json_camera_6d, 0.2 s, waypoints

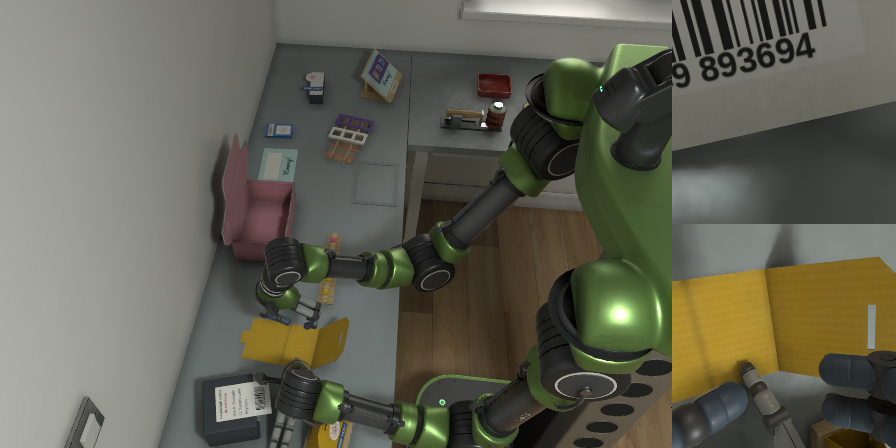R -81 223 1357, 37 65 67, 90 -9 -42, 36, tips 0 -27 129, 12 26 131, -12 26 130. L -110 404 1353, -22 62 75, 15 -74 65, 126, tips 0 102 127, 12 -102 129, -12 -102 129. Base. Camera 1300, -1 -64 -77
{"right": {"position": [-0.081, 0.223, 1.357], "rotation": [0.214, -0.758, 0.617, 0.904, -0.085, -0.418], "gripper": 0.036, "thumb": [0.000, -0.027, 0.129], "index": [0.012, 0.026, 0.131], "middle": [-0.012, 0.026, 0.130]}, "left": {"position": [-0.110, 0.404, 1.353], "rotation": [-0.963, -0.259, -0.074, 0.149, -0.742, 0.653], "gripper": 0.126, "thumb": [0.000, 0.102, 0.127], "index": [0.012, -0.102, 0.129], "middle": [-0.012, -0.102, 0.129]}, "base": [0.000, 0.000, 0.000]}

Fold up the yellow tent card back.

{"right": {"position": [-0.121, 0.208, 1.350], "rotation": [0.222, -0.757, 0.615, 0.915, -0.056, -0.400], "gripper": 0.036, "thumb": [0.000, -0.027, 0.129], "index": [0.012, 0.026, 0.130], "middle": [-0.012, 0.026, 0.130]}, "left": {"position": [-0.110, 0.409, 1.356], "rotation": [-0.964, -0.256, -0.071, 0.140, -0.717, 0.683], "gripper": 0.126, "thumb": [0.000, 0.099, 0.130], "index": [0.012, -0.102, 0.129], "middle": [-0.012, -0.102, 0.129]}, "base": [0.000, 0.000, 0.000]}
